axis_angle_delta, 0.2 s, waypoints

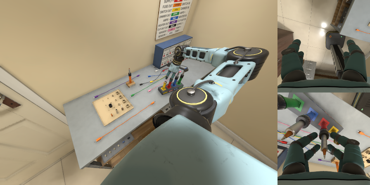R 260 -660 134, 10 2 -100, -17 99 0, 30, tips 18 -23 131, 19 24 131, -19 17 130, -19 -17 129. L 391 268 328, 0 0 -100, 0 -100 0, 112, tips 19 66 131, 19 -66 131, -19 -66 131, -19 66 131. Base. Head -52 50. Camera 100 -62 618, 40 -51 -76, -78 -62 0

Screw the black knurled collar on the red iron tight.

right position: -0.3 0.9 0.0; rotation: 0.00 0.00 1.00 28.7; gripper: 2.9; thumb: 0.0 0.0 0.0; index: 0.0 -0.1 0.0; middle: 0.0 0.5 0.1; ring: 0.0 -0.5 0.1
left position: 0.0 0.0 0.0
base: 0.0 0.0 0.0
head: 0.1 0.0
